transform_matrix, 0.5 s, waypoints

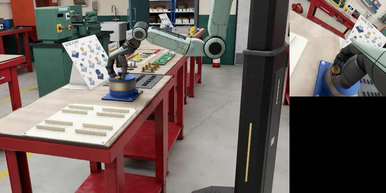R 527 222 121, 6 0 -100, 100 0 6, 39, tips 15 26 148, 31 85 150, 8 84 150, -13 48 79. Base. Camera -505 1353 490, 58 -76 -30, -80 -60 -2
matrix: -0.004 0.998 0.057 0.527 1.000 0.004 0.002 0.222 0.002 0.057 -0.998 0.121; gripper: 0.039; thumb: 0.015 0.026 0.148; index: 0.031 0.085 0.150; middle: 0.008 0.084 0.150; ring: -0.013 0.048 0.079
base: 0.000 0.000 0.000

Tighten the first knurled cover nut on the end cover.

matrix: -0.095 0.994 0.057 0.532 0.995 0.095 0.008 0.213 0.002 0.057 -0.998 0.153; gripper: 0.037; thumb: 0.019 0.028 0.149; index: 0.030 0.085 0.150; ring: -0.014 0.048 0.080
base: 0.000 0.000 -0.001
